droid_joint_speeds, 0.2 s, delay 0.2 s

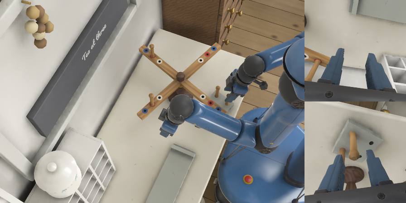R joints -54 -17 117 -9 -85 31, 288 12 774, 27 12 -96, -39 92 0, 40. L joints 15 -2 127 4 -111 -13, 431 294 898, 25 0 -97, 0 100 0, 40. Torso joints 662. Base. Camera 157 808 2239, 24 -39 -89, -90 -42 -6

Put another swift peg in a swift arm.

[0.01, -0.01, -0.09, 0.00, 0.10, 0.00, 0.57, 0.00, 0.00, 0.00, 0.00, 0.00, 0.00, 0.57, 0.000, 0.000, 0.000, 0.00]
